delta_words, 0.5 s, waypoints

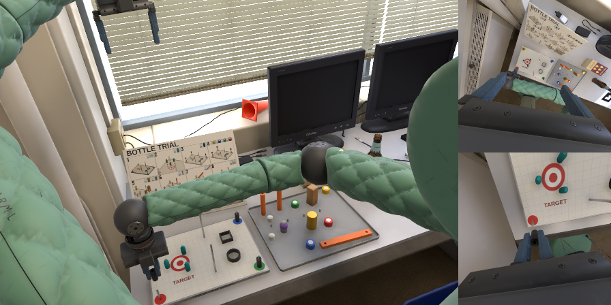R -276 717 549, 0 100 0, 94 0 33, 15. L -256 171 804, 0 100 0, 89 0 46, 110. Base. Camera 1585, -5 54 84, 100 10 0

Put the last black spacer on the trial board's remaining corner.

R left 6 down 37 near 3 tipaway 0 close 8 L right 1 tipaway 0 B500500500
